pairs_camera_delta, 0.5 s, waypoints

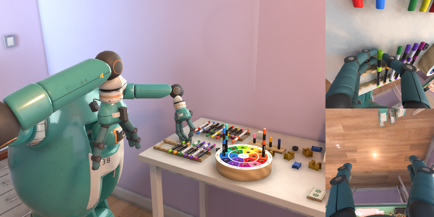R -122 117 987, 4 94 33, 60 -29 75, 126, tips 0 -75 146, 12 74 147, -12 74 147. L 120 144 1810, 23 97 -5, 71 -20 -68, 7, tips 0 13 145, 12 -11 147, -12 -12 147. Base. Camera 764, -5 -94 -33

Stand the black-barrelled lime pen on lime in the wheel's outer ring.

R: position x=+0 y=+0 z=+0 rotation rx=+0.0 ry=-0.1 rz=+0.1 | L: position x=+7 y=-41 z=-23 rotation rx=-0.4 ry=+4.4 rz=-2.1 grip=-7 thumb thumb_x=+0 thumb_y=-7 thumb_z=-3 index index_x=+0 index_y=+6 index_z=-2 middle middle_x=+0 middle_y=+5 middle_z=-2 | base forward=+0 left=+0 turn_left=+0.0
